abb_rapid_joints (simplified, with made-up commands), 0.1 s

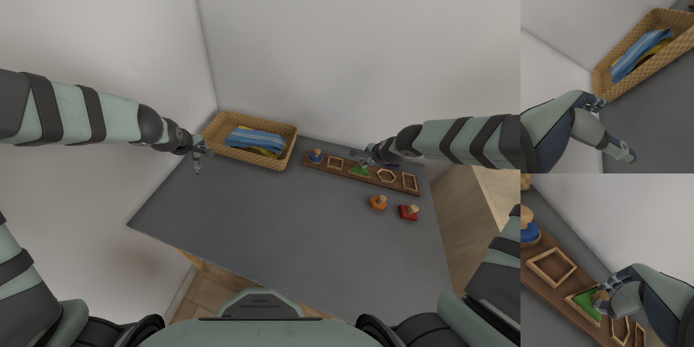R joints 139 33 9 102 27 10 -10, 568 -370 58, 7 -1 -100, 91 -40 7, 15, tips 14 24 105, 17 51 106, 4 52 106, -11 45 102. L joints 154 12 15 117 18 -1 -4, 523 184 130, 0 0 -100, -100 1 0, 81, tips 13 11 103, 18 -85 105, 3 -90 105, -11 -90 103. Torso joints 609. Base. Head 0 52. Camera 130 -1 555, 62 0 -79, 0 -100 0
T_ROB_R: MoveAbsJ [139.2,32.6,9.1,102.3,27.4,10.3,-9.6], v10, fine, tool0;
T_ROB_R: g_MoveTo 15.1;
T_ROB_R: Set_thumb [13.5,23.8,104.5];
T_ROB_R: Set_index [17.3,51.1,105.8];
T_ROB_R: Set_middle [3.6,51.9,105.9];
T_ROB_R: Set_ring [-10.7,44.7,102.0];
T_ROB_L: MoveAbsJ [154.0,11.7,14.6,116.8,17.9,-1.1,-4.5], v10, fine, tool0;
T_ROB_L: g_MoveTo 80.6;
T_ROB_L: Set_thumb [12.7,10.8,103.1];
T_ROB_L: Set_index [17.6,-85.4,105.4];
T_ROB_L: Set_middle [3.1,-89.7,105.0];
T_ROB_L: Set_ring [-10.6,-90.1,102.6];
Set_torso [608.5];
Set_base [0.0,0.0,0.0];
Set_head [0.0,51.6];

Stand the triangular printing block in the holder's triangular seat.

T_ROB_R: MoveAbsJ [138.7,32.6,9.1,102.3,27.2,10.8,-9.5], v30, fine, tool0;
T_ROB_R: g_MoveTo 0.3;
T_ROB_R: Set_thumb [15.3,41.5,98.7];
T_ROB_R: Set_index [17.3,38.8,101.6];
T_ROB_R: Set_middle [3.6,46.5,103.6];
T_ROB_R: Set_ring [-10.7,45.1,102.0];
T_ROB_L: g_MoveTo 80.2;
T_ROB_L: Set_thumb [12.7,10.4,102.9];
T_ROB_L: Set_index [17.8,-89.1,103.7];
T_ROB_L: Set_middle [3.2,-89.1,104.7];
T_ROB_L: Set_ring [-10.5,-90.1,102.6];
